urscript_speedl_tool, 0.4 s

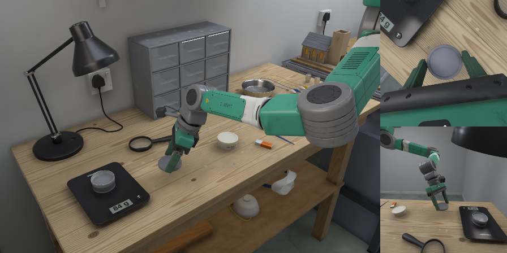R -69 600 799, -43 90 -2, -5 0 100, 72. Camera 664, -1 52 86, 100 1 0

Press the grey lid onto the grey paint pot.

speedl(in_tool([0.195, -0.051, 0.049, 0.04, 0.00, -0.08]), a=5)
rq_move(111)
